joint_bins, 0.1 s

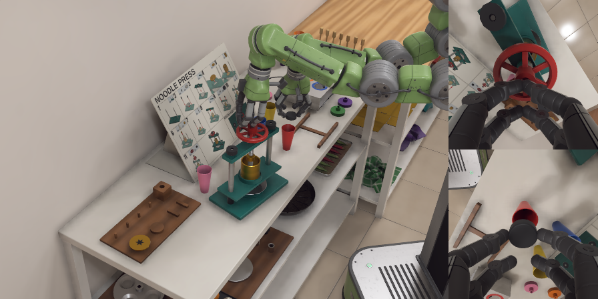R joints -1 -16 72 54 44 -141 55, 494 -231 151, -1 -17 -99, 100 -4 0, 32, tips 19 -24 147, 18 24 147, -18 17 146, -18 -16 145. L joints -22 52 18 43 128 131 71, 681 -22 269, 17 2 -98, -14 99 0, 0, tips 18 4 147, 18 -6 146, -18 -6 146, -18 6 146. Torso joints 774. Base. Camera 956 1284 1216, -13 -78 -62, -99 15 1

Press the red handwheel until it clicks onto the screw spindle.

128 128 128 128 128 128 128 33 128 128 128 128 128 128 128 128 128 128 128 128 128 129 126 128 130 126 130 0 128 119 118 128 138 113 128 139 113 128 117 113 128 128 128 128
